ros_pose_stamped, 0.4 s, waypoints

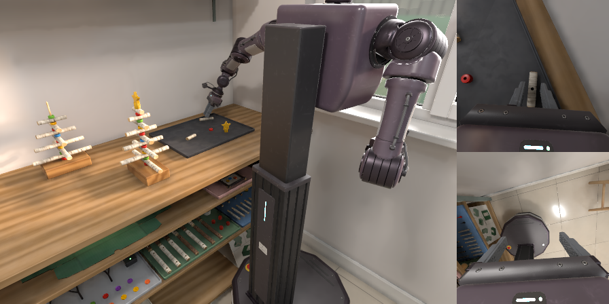R 308 -105 29, 0 0 -100, 0 -100 0, 110. L 54 793 42, -48 14 -87, 29 96 0, 31. Base. Camera -691 -571 611, 48 74 -47, 83 -55 -1
right_pose: {position: {x: 0.3080, y: -0.1048, z: 0.0289}, orientation: {x: 1.000, y: 0.000, z: -0.001, w: 0.001}}
right_gripper: {position: 0.1100}
left_pose: {position: {x: 0.0538, y: 0.7933, z: 0.0421}, orientation: {x: -0.139, y: -0.956, z: -0.038, w: 0.254}}
left_gripper: {position: 0.0314}
base: {forward: 0.0000, left: 0.0000, turn_left: 0.000}

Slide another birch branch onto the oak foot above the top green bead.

right_pose: {position: {x: 0.3079, y: -0.1050, z: 0.0289}, orientation: {x: 1.000, y: 0.000, z: -0.001, w: 0.001}}
left_pose: {position: {x: 0.0545, y: 0.7936, z: 0.0257}, orientation: {x: -0.139, y: -0.956, z: -0.038, w: 0.254}}
base: {forward: -0.0001, left: 0.0000, turn_left: 0.000}
